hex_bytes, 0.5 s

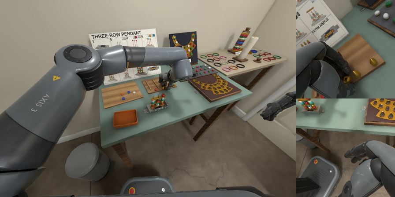R 426 252 150, -44 65 -62, -28 56 78, 96, tips 17 -13 122, 29 106 123, 6 107 125, -18 107 121. L 112 395 485, -4 99 10, 35 11 -93, 20, tips 17 -29 123, 25 -65 124, 6 -65 124, -13 -40 66. Base. Head -2 46. Camera 1267, 0 72 69, 100 0 0

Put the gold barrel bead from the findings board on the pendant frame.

800800800800800800000800800800800800800800800800800800800800800800800800800EB68007AB8027FC85D8028008627FF800800800800800800800800
